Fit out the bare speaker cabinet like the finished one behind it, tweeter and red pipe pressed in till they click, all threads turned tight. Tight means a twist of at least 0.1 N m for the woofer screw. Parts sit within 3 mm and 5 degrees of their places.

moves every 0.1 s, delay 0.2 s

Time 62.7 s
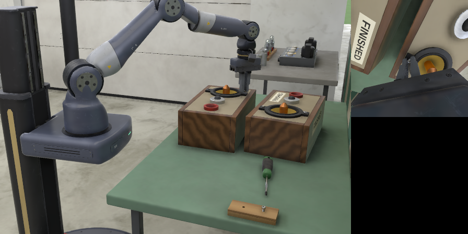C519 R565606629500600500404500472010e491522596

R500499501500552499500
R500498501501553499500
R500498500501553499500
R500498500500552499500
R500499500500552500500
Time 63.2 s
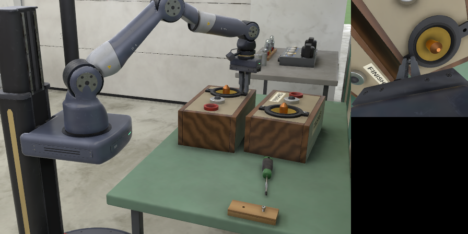C519 R565606629500600500425500566010e491522596

R500499500501553499500
R500499500501552499500
R500499500500553499500
R500498500500552500500
R500498500501553499500
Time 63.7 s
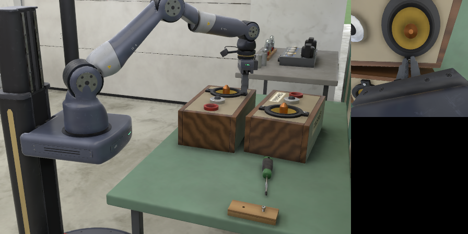C519 R566606629500600499514501599010e491522596

R500499500501553499500
R500499500500552499500
R500499500500549499500
R500499500501538499500
R500498500501524499500
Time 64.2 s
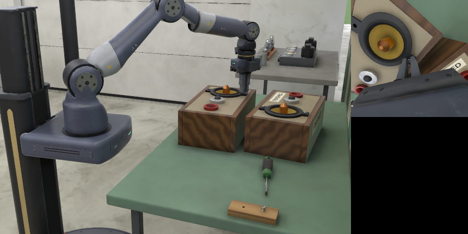C519 R565606629500600499591501542010e491522596

R500498500500518499500
R500498500500517499500
R500498500501517499500
R500498500501520499500
R499498500500532499500
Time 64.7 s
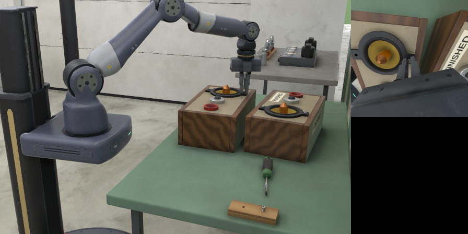C519 R565606629500600499600500499010e491522596

R499499500500545499500
R499499501501551500500
R499498501501549500500
R499498500500530499500
hold
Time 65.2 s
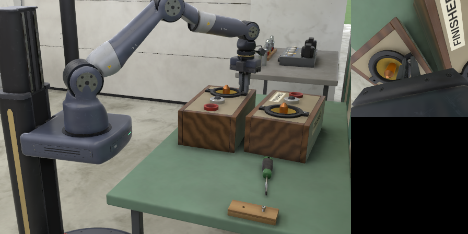C519 R565606629500600500572500431010e491522596

hold
R500498500500500500500
hold
hold
R499499499500500500500
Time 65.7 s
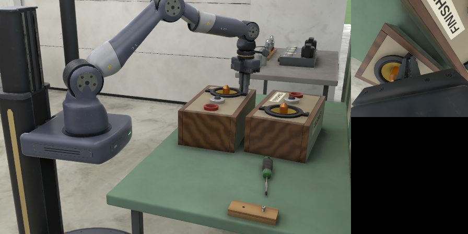C519 R565606629500600499559500419010e491522596

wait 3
R499499500501477499510
R499498500501453499507
R499499500500445500500
R499499500500446500500
R499499500500445500500
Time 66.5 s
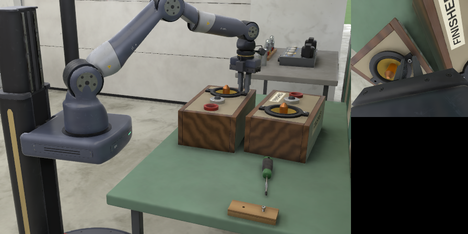C519 R565606629500600500583500444017e491522596

R499499499500445500500
R499499499500446500500
R499499499500446500500
R499499499500444500500
R499499499500444500500
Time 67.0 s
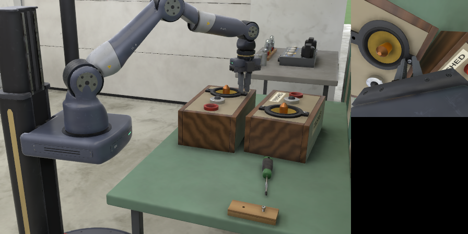C519 R565606629500600500590500543017e491522596

R499499500500446500500
R499499500500446500500
R499499499500445500500
R499499499500445500500
R499499499500446500500
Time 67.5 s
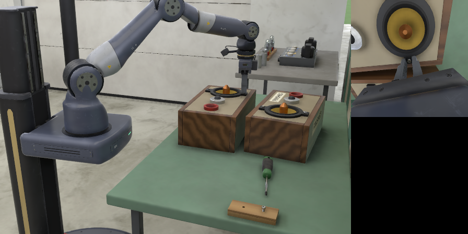C519 R565606629500600500507500600017e491522596

R499499500500446500500
R499499500500446500500
R499499499500445500500
R499499499500444500500
R499499499500444500500
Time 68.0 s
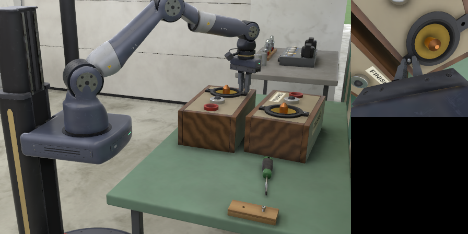C519 R565606629500600500418500557017e491522596

R499499500500445499500
R499499500500446499500
R499499499500445500500
R499499499500446500500
R499499499500445500500
